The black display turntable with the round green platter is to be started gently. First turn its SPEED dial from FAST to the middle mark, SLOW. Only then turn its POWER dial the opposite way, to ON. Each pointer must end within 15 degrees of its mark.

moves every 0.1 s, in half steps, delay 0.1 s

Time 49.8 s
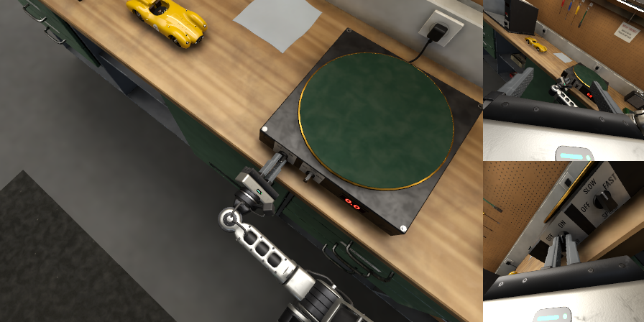C571 R522683316562500578561562451011e542682226 L465610211515514598597479488110e428621094

hold
hold
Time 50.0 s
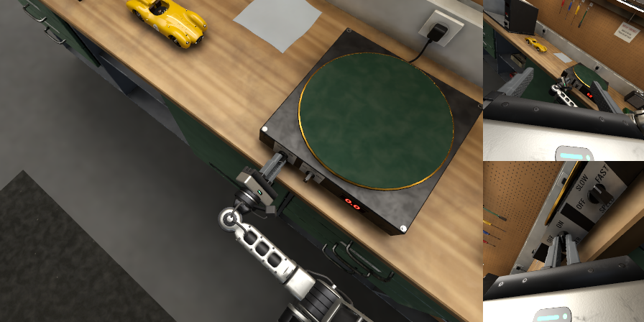C571 R522683316562500578556569455011e542682226 L465610211515514598597479488110e428621094

hold
hold
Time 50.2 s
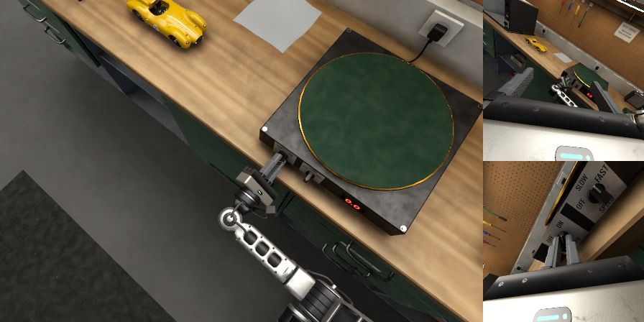C571 R522683316562500578556569455011e542682226 L465610211515514598597479488110e428621094

hold
R500496500
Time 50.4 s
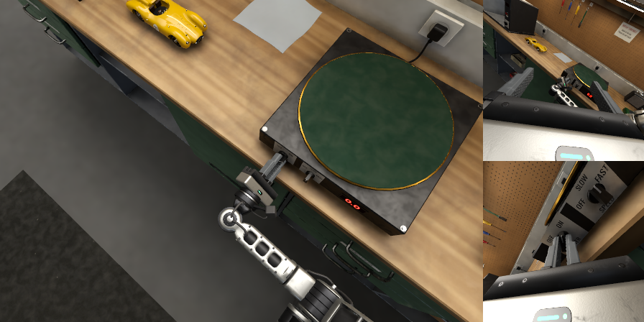C571 R522683316562500578556569455011e542682226 L465610211515514598597479488110e428621094

hold
hold
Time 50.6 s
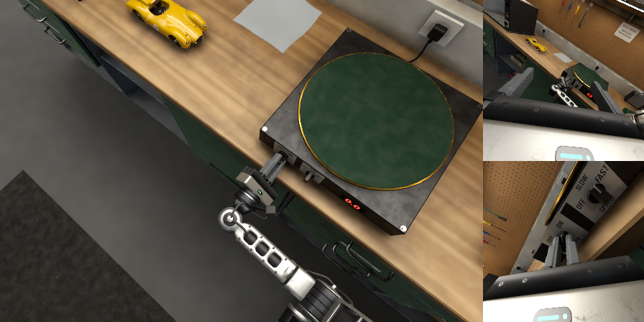C571 R522683316562500578556569455011e542682226 L465610211515514598597479488110e428621094

hold
hold
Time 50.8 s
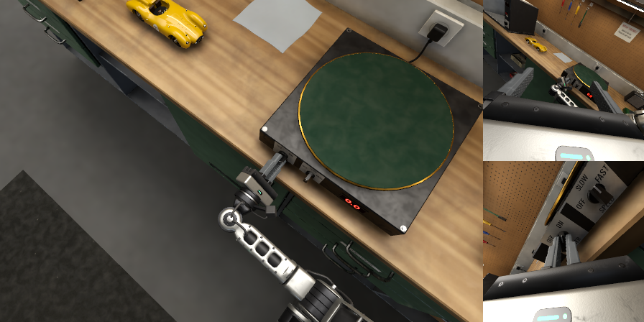C571 R522683316562500578556569455011e542682226 L465610211515514598597479488110e428621094

hold
hold
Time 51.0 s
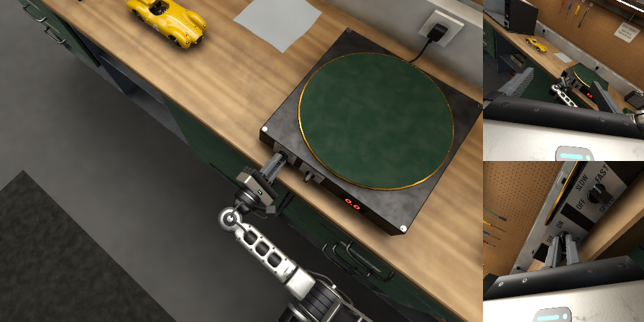C571 R522683316562500578556569455011e542682226 L465610211515514598597479488110e428621094

R500496500501500498517
hold
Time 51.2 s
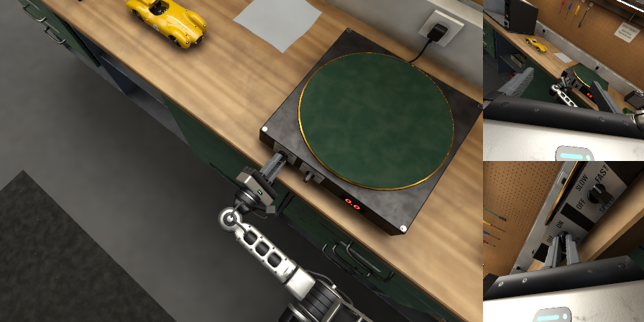C571 R522683316562500578557569455011e542682226 L465610211515514598597479488110e428621094

hold
hold
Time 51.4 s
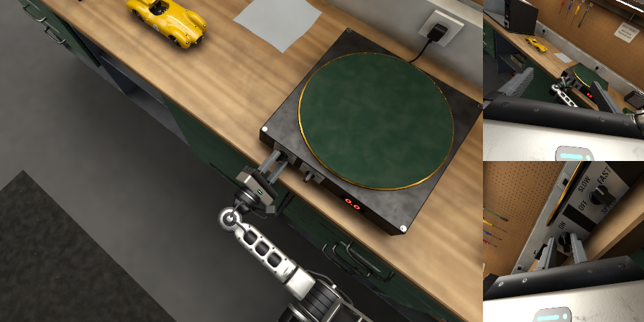C571 R522682316562499578557569455028e542682226 L465610211515514598597480488110e428621094

R500504497
R493502490
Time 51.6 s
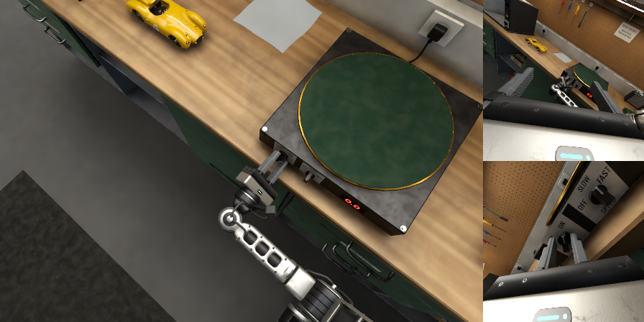C571 R522683316562499578557569455028e542682226 L465610211515514598597479488110e428621094

R484500478
R473498466
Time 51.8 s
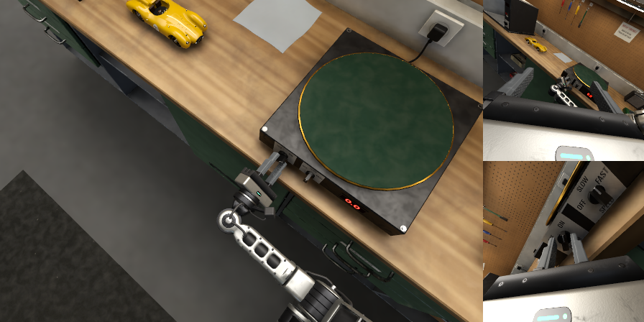C571 R520683315562500578557569455028e541682225 L465610211515514598597479488110e428621094

R466494459500500500516
R467488457
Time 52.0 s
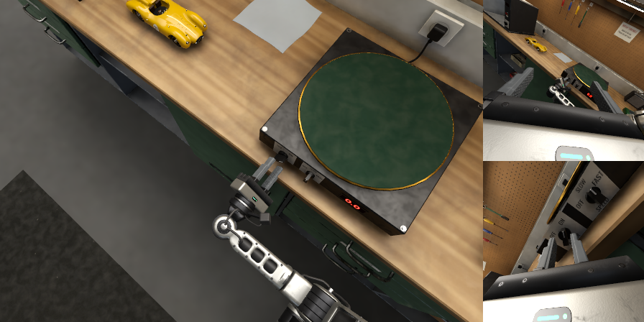C571 R517682311562500578557569455028e540682223 L465610211515514598597479488110e428621094

R469486461500500500531
R476488472
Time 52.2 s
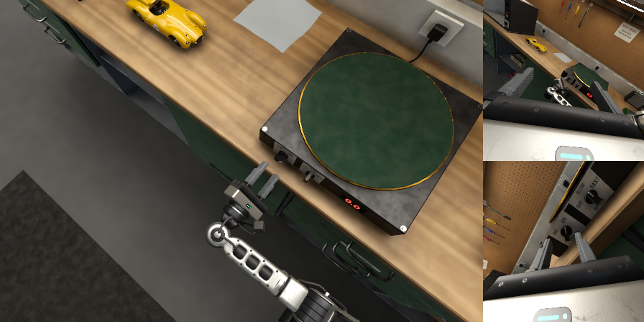C571 R513681305562500578557569455060e537682220 L465610211515514598597479488110e428621094

R486492482
R495496491
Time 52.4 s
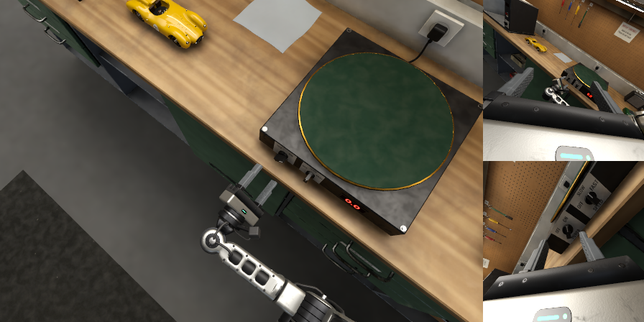C571 R511680303562500578557569455060e537682219 L465610211515514598597479488110e428621094

hold
hold
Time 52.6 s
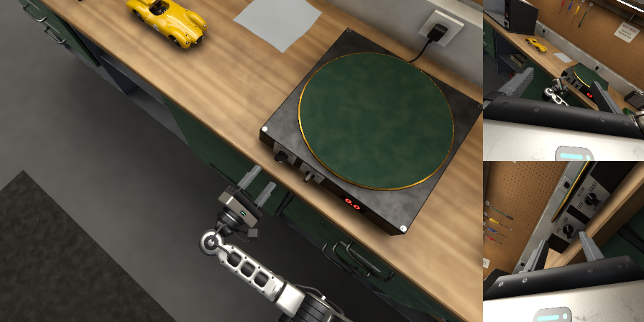C571 R511680302562500578557569455060e536682219 L465610211515514598597479488110e428621094

hold
hold
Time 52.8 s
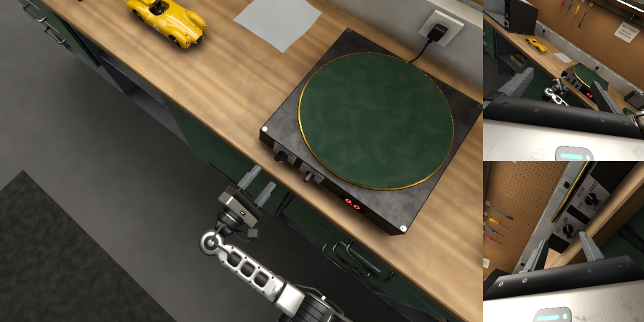C571 R511680302562500578557569455060e536682219 L465610211515514598597479488110e428621094

hold
hold
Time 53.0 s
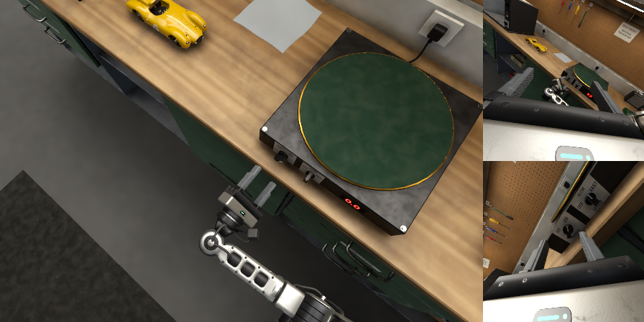C571 R511680302562500578557569455060e536682219 L465610211515514598597479488110e428621094

R499502502
hold
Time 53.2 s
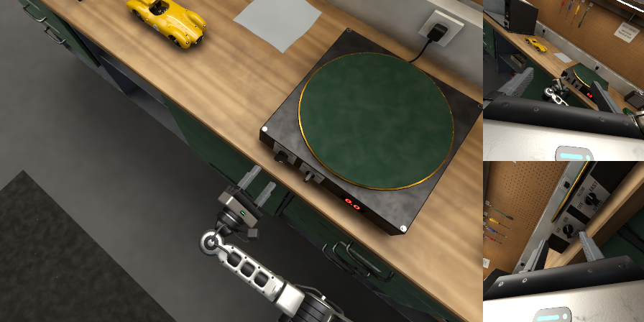C571 R511680302562500578557569455060e536682219 L465610211515514598597479488110e428621094

hold
hold
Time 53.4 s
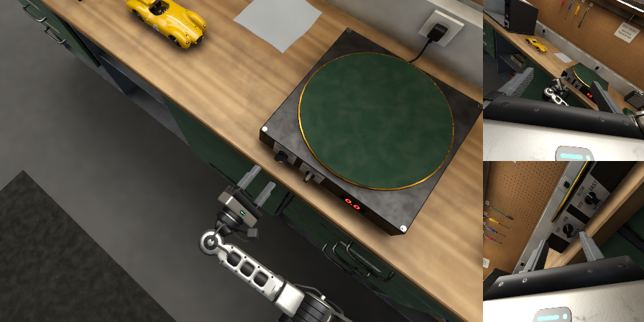C571 R511680303562500578557569455060e536682219 L465610211515514598597479488110e428621094

hold
hold
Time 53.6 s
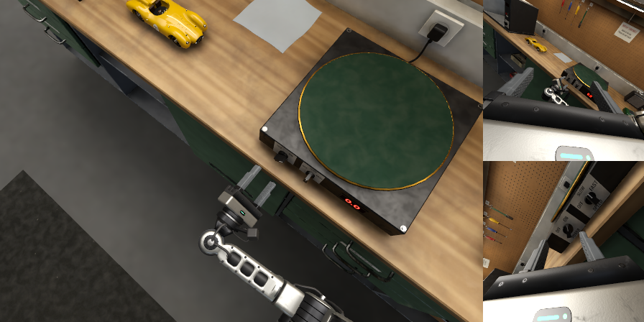C571 R511680303562500578557569455060e536682219 L465610211515514598597479488110e428621094

hold
hold
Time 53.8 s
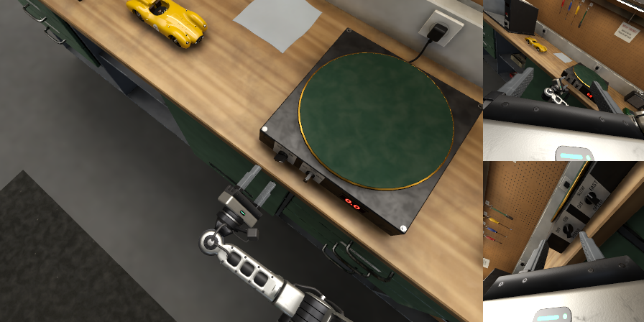C571 R511680303562500578557569455060e536682219 L465610211515514598597479488110e428621094

hold
hold
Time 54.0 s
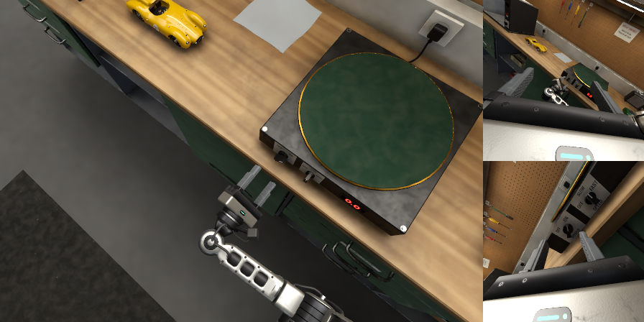C571 R511680303562500578557569455060e536682219 L465610211515514598597479488110e428621094

hold
hold
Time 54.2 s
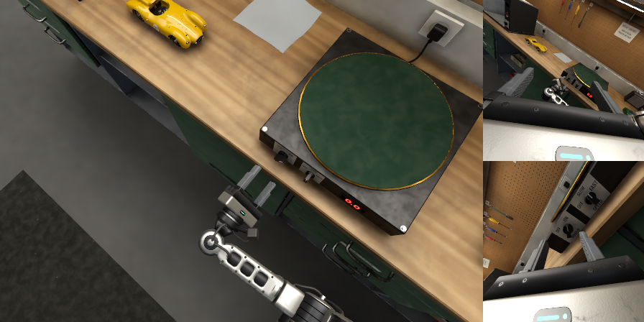C571 R511680303562500578557569455060e536682219 L465610211515514598597479488110e428621094

hold
hold
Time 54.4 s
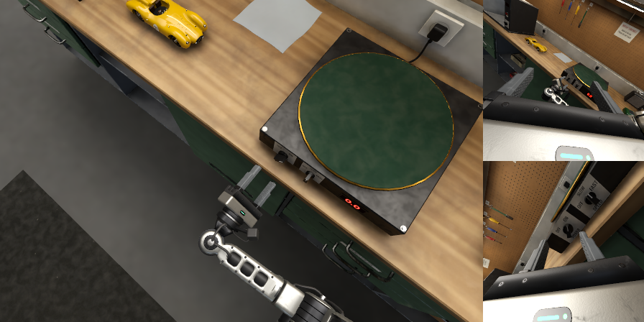C571 R511680303562500578557569455060e536682219 L465610211515514598597479488110e428621094

hold
hold
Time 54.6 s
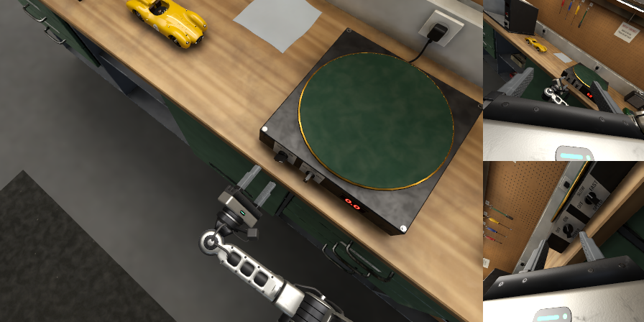C571 R511680303562500578557569455060e536682219 L465610211515514598597479488110e428621094

hold
hold
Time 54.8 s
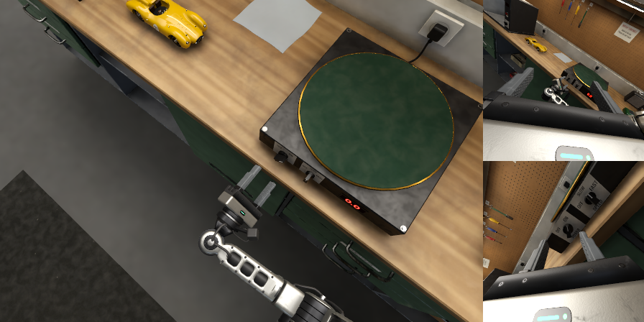C571 R511680303562500578557569455060e536682219 L465610211515514598597479488110e428621094

hold
hold
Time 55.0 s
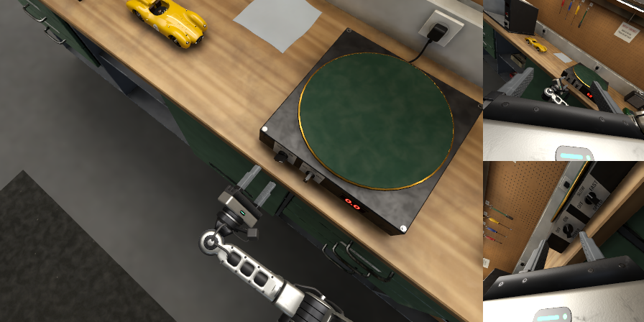C571 R511680303562500578557569455060e536682219 L465610211515514598597479488110e428621094

hold
hold
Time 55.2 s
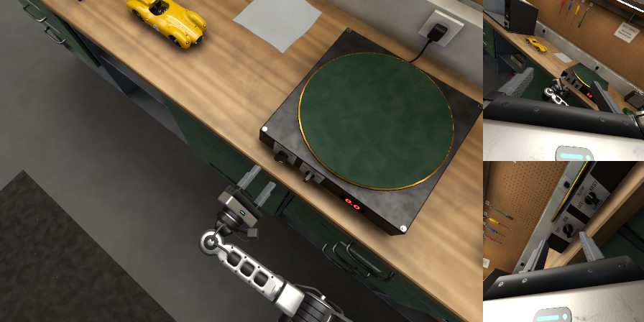C571 R511680303562500578557569455060e536682219 L465610211515514598597479488110e428621094

hold
hold
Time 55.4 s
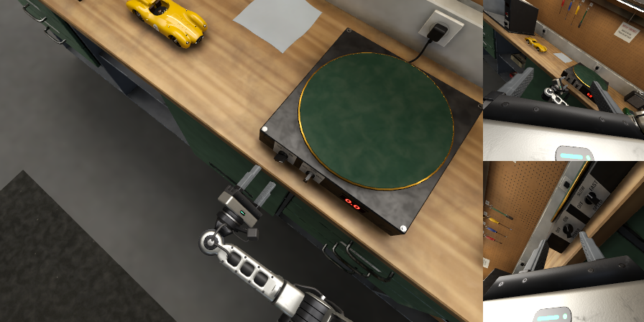C571 R511680303562500578557569455060e536682219 L465610211515514598597479488110e428621094

hold
hold
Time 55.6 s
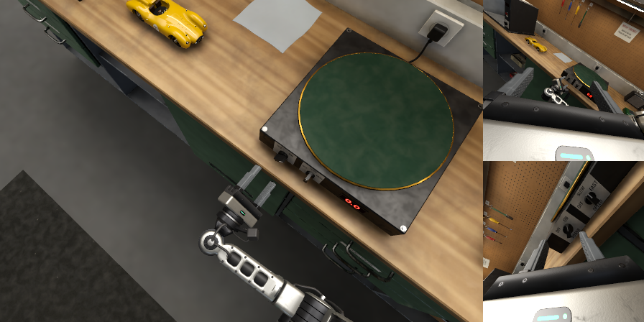C571 R511680303562500578557569455060e536682219 L465610211515514598597479488110e428621094

hold
hold
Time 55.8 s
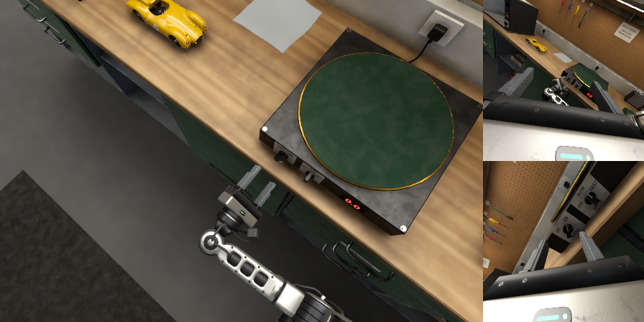C571 R511680303562500578557569455060e536682219 L465610211515514598597479488110e428621094

hold
hold
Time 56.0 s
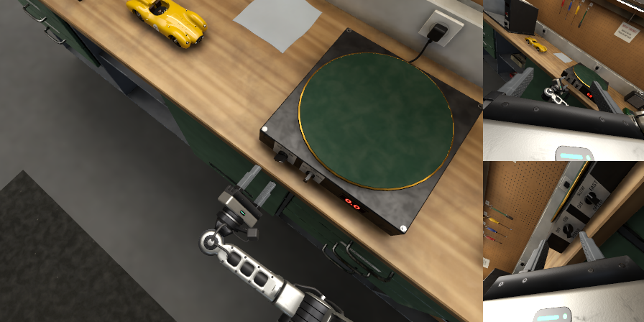C571 R511680303562500578557569455060e536682219 L465610211515514598597479488110e428621094

hold
hold
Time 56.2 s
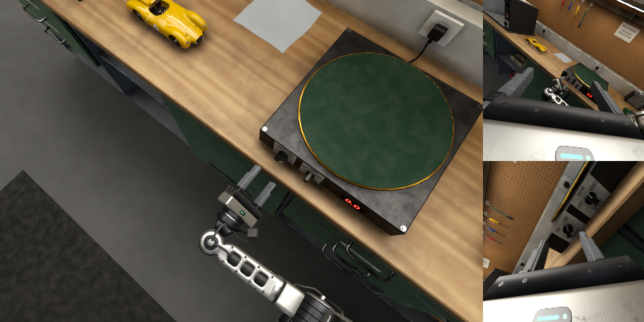C571 R511680303562500578557569455060e536682219 L465610211515514598597479488110e428621094

hold
hold
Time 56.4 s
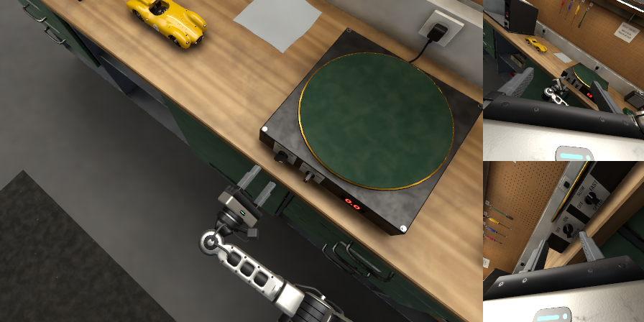C571 R511680303562500578557569455060e536682219 L465610211515514598597479488110e428621094

hold
hold
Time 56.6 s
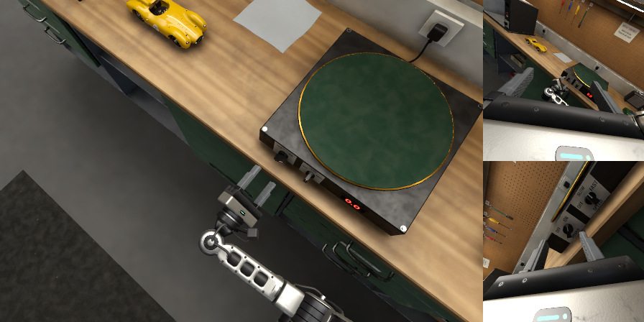C571 R511680303562500578557569455060e536682219 L465610211515514598597479488110e428621094

hold
hold
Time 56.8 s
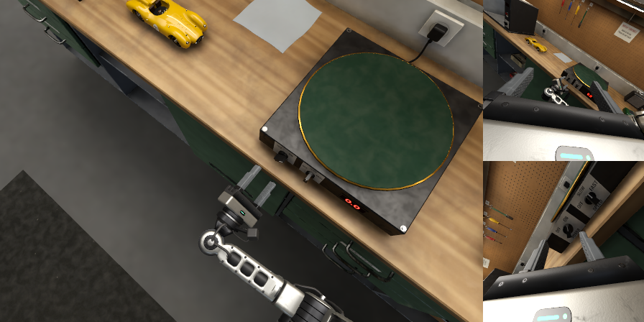C571 R511680303562500578557569455060e536682219 L465610211515514598597479488110e428621094

hold
hold
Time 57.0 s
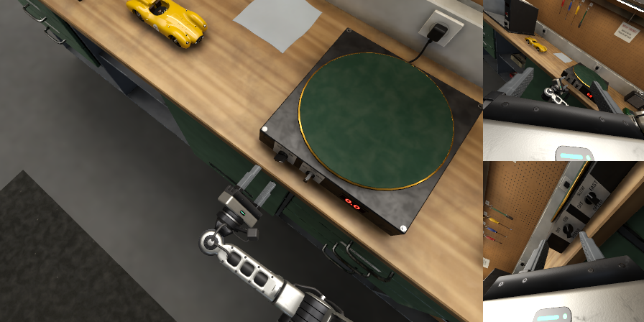C571 R511680303562500578557569455060e536682219 L465610211515514598597479488110e428621094

hold
hold
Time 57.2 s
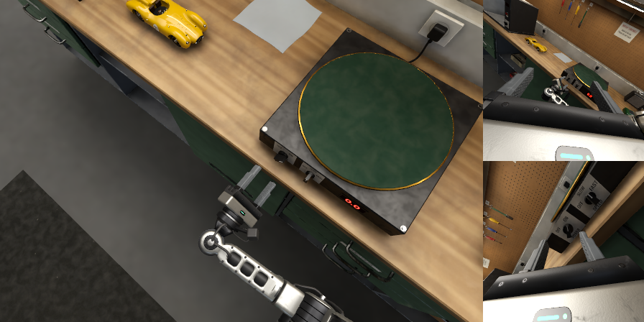C571 R511680303562500578557569455060e536682219 L465610211515514598597479488110e428621094

hold
hold
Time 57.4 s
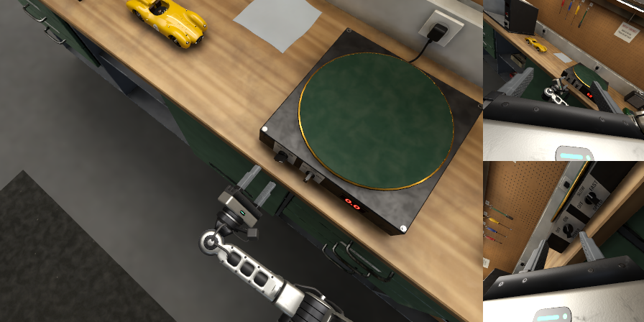C571 R511680303562500578557569455060e536682219 L465610211515514598597479488110e428621094

hold
hold
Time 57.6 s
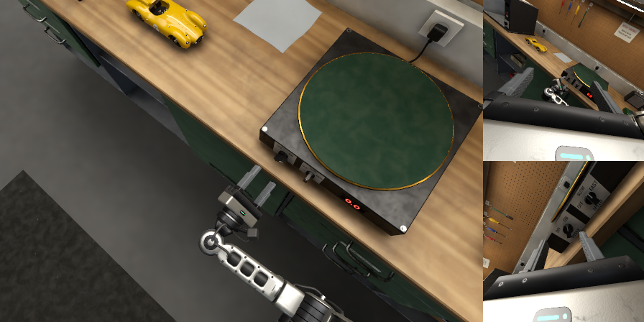C571 R511680303562500578557569455060e536682219 L465610211515514598597479488110e428621094

hold
hold
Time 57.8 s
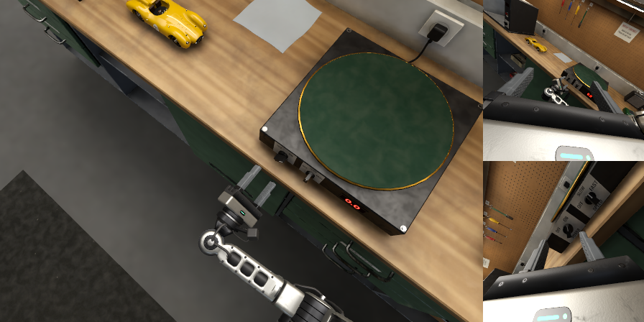C571 R511680303562500578557569455060e536682219 L465610211515514598597479488110e428621094

hold
hold
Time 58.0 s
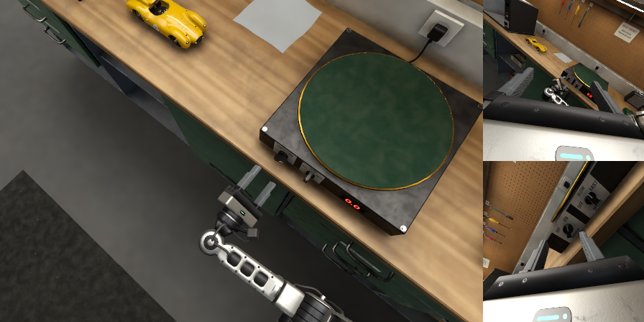C571 R511680303562500578557569455060e536682219 L465610211515514598597479488110e428621094

hold
hold
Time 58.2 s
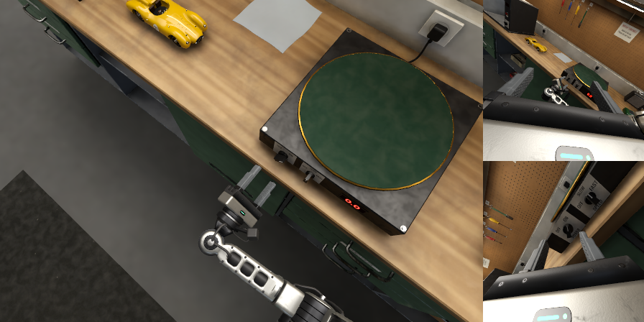C571 R511680303562500578557569455060e536682219 L465610211515514598597479488110e428621094

hold
hold
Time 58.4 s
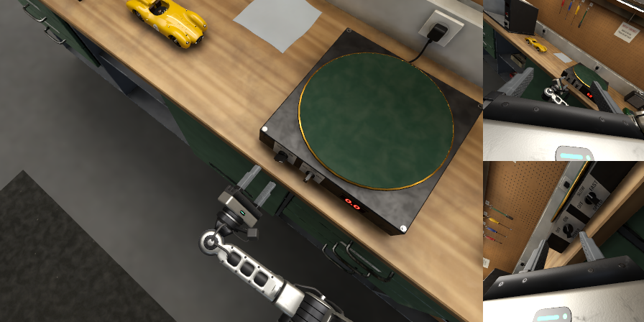C571 R511680303562500578557569455060e536682219 L465610211515514598597479488110e428621094

hold
hold
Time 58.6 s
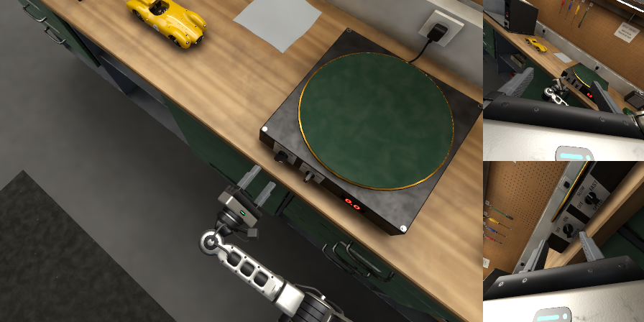C571 R511680303562500578557569455060e536682219 L465610211515514598597479488110e428621094

hold
hold
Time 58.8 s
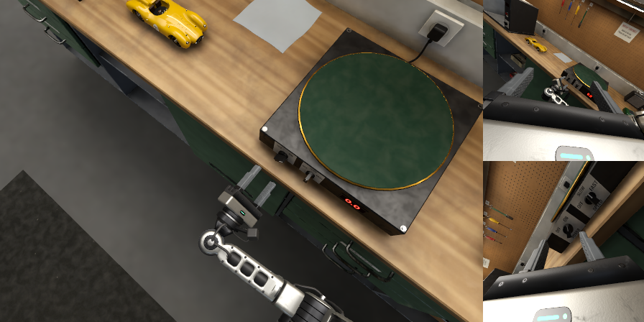C571 R511680303562500578557569455060e536682219 L465610211515514598597479488110e428621094

done
